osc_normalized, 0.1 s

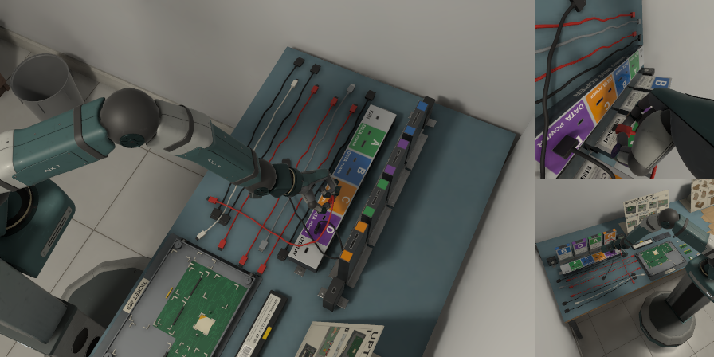R 398 -585 100, -22 -67 -71, 97 -20 -12, 2, tips 17 34 106, 18 58 108, 7 45 63. Base. Camera -166 -757 1431, 39 23 -89, 38 -92 -7

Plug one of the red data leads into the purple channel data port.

[-0.014, 0.013, -0.054, -0.029, 0.066, 0.055, 1.00, 0.000, 0.000, 0.000, 0.000, 0.000, 0.000, 0.000, 0.000, 0.000, 0.000, 0.000, 0.000]
